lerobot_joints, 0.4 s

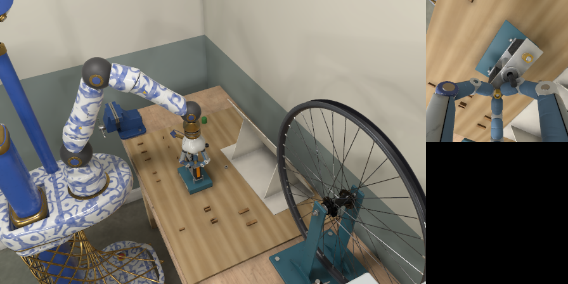R joints 16 20 -3 110 1 50 -23, 459 -128 133, 0 0 -100, 100 8 0, 14, tips 0 -15 132, 13 7 132, -13 7 132. Torso joints 582. Base. Camera 127 -1099 1140, 29 69 -66, 90 -42 -4
{"j1.pos": 15.7, "j2.pos": 20.2, "j3.pos": -2.5, "j4.pos": 110.1, "j5.pos": 1.1, "j6.pos": 50.0, "j7.pos": -23.3, "grip.pos": 10, "thumb_x.pos": 0.0, "thumb_y.pos": -14.9, "thumb_z.pos": 132.4, "index_x.pos": 13.2, "index_y.pos": 7.3, "index_z.pos": 132.4, "middle_x.pos": -12.7, "middle_y.pos": 7.4, "middle_z.pos": 132.5, "t1.pos": 582.0, "forward.pos": 0.0, "left.pos": 0.0, "turn_left.pos": 0.0}

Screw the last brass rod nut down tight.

{"j1.pos": 14.2, "j2.pos": 20.3, "j3.pos": -4.3, "j4.pos": 110.1, "j5.pos": 2.0, "j6.pos": 49.9, "j7.pos": -15.2, "grip.pos": 4, "thumb_x.pos": 0.0, "thumb_y.pos": -10.0, "thumb_z.pos": 132.4, "index_x.pos": 9.3, "index_y.pos": 5.4, "index_z.pos": 132.4, "middle_x.pos": -9.1, "middle_y.pos": 4.8, "middle_z.pos": 131.5, "t1.pos": 581.9, "forward.pos": 0.0, "left.pos": 0.1, "turn_left.pos": 0.0}
